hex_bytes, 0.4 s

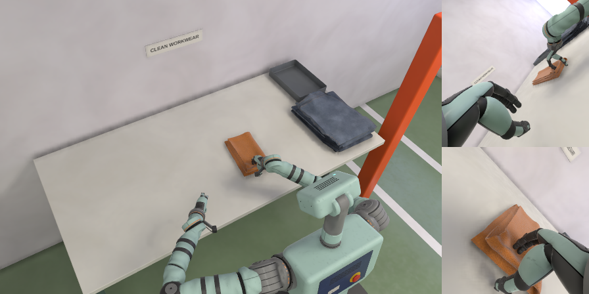R 221 1534 1219, -4 100 9, -36 -10 93, 58, tips 13 4 105, 17 75 105, 3 75 106. L -32 1422 929, 6 86 50, -10 50 -86, 26, tips 13 -20 104, 18 -59 106, 4 -59 105. Base. Camera 1554, 2 75 66, 100 -3 0

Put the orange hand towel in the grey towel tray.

7FC66A7D77E77FE8004B780080080080C80580B80E8067F1800800800800800800AE9800800800800800800800800800800800800
